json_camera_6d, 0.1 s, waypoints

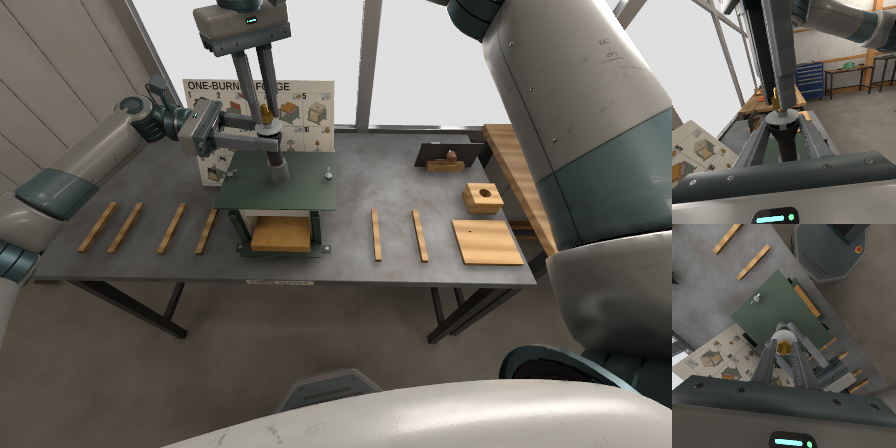R -137 -215 508, 0 60 80, -77 51 -38, 26. L -129 -184 550, 99 10 10, -2 80 -59, 52. Base. Camera 1348, 0 -60 -80
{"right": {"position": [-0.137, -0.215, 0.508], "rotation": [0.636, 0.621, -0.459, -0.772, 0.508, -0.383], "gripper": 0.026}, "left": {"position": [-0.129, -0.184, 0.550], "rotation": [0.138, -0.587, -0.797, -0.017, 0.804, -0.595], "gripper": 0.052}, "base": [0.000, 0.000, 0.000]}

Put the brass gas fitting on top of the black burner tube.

{"right": {"position": [-0.137, -0.214, 0.510], "rotation": [0.363, 0.748, -0.556, -0.932, 0.289, -0.220], "gripper": 0.000}, "left": {"position": [-0.130, -0.184, 0.551], "rotation": [0.147, -0.589, -0.795, -0.021, 0.802, -0.597], "gripper": 0.041}, "base": [-0.001, 0.000, 0.000]}
